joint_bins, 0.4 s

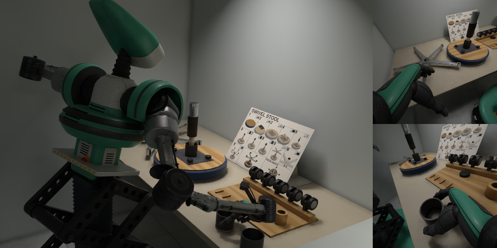R joints -32 40 38 95 114 -83 -42, 261 -396 44, -26 70 -66, 94 35 1, 80, tips 15 -1 124, 24 94 126, 6 95 125, -10 40 66, -22 39 60. L joints 79 110 -79 88 147 -68 -45, 371 524 229, -15 -46 -88, -96 29 0, 96, tips 15 12 123, 21 -106 124, 4 -106 125, -12 -107 122, -28 -104 102. Torso joints 143. Base. Camera -778 -1106 761, 71 64 -29, 68 -73 5

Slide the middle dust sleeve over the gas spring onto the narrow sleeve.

128 128 128 128 128 128 128 167 128 137 128 128 120 128 128 120 128 128 128 128 128 128 128 128 128 128 128 128 128 128 255 128 128 128 128 128 128 128 128 128 128 128 128 128 128 128 128 128 128 128
